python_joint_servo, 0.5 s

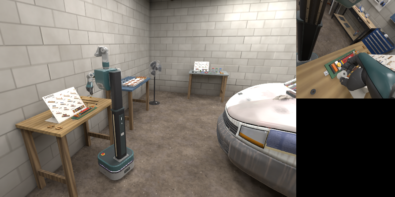R joints 79 31 -88 119 110 -68 -56, 307 51 177, 0 0 -100, -73 68 0, 12, tips 15 32 124, 24 61 126, 6 58 125, -10 43 56, -22 42 51. Torso joints 786. Base. Camera -1401 1120 768, 58 -75 -33, -79 -61 0
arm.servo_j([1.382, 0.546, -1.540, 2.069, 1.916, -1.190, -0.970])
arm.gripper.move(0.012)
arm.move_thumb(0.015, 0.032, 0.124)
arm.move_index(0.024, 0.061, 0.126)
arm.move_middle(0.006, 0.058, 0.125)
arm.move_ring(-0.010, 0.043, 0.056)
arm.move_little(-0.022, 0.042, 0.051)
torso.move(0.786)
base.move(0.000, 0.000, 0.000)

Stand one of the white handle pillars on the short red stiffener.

arm.servo_j([1.383, 0.159, -1.559, 1.948, 1.958, -1.291, -1.078])
arm.gripper.move(0.000)
arm.move_thumb(0.017, 0.050, 0.118)
arm.move_index(0.022, 0.050, 0.122)
arm.move_middle(0.006, 0.052, 0.122)
arm.move_ring(-0.010, 0.042, 0.056)
arm.move_little(-0.021, 0.041, 0.051)
